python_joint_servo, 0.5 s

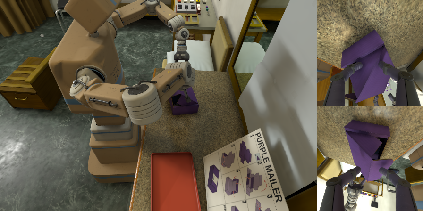R joints 123 40 -114 108 -39 27 -20, 420 -115 172, 6 61 -79, -98 -13 -18, 44, tips 0 -31 146, 0 30 147. L joints 112 24 -118 88 -33 32 -39, 459 64 101, -3 -59 -81, 89 -38 24, 38, tips 0 28 145, 0 -26 146. Torso joints 376. Base. Camera 276 -771 785, 4 66 -75, 100 -6 0
right.servo_j([2.154, 0.705, -1.990, 1.883, -0.681, 0.477, -0.346])
right.gripper.move(0.044)
right.move_thumb(0.000, -0.031, 0.146)
right.move_index(0.000, 0.030, 0.147)
left.servo_j([1.952, 0.425, -2.058, 1.534, -0.582, 0.551, -0.678])
left.gripper.move(0.038)
left.move_thumb(0.000, 0.028, 0.145)
left.move_index(0.000, -0.026, 0.146)
torso.move(0.376)
base.move(0.000, 0.000, 0.000)

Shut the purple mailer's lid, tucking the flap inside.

right.servo_j([2.091, 0.553, -1.894, 1.977, -0.670, 0.279, -0.069])
left.servo_j([1.945, 0.401, -2.067, 1.487, -0.587, 0.580, -0.693])
left.gripper.move(0.037)
left.move_thumb(0.000, 0.029, 0.146)
